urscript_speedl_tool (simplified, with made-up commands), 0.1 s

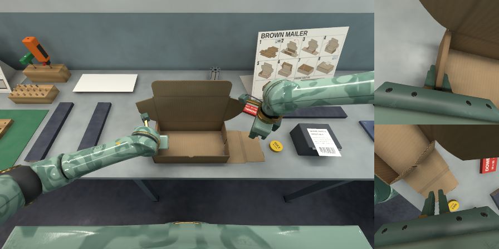R 240 497 308, 1 100 9, 45 -8 89, 10. L -122 579 316, -1 88 47, 100 1 0, 9. Base. Head 0 55. Camera 600, 0 82 57, 100 0 0

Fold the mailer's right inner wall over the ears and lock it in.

right: speedl(in_tool([-0.072, 0.050, 0.022, 0.01, -0.03, 1.24]), a=5)
right: rq_move(231)
left: speedl(in_tool([0.000, 0.000, 0.000, 0.00, 0.00, 0.00]), a=5)
left: rq_move(255)
set_base([0.000, 0.000, 0.00])
set_head([0.00, 0.00])
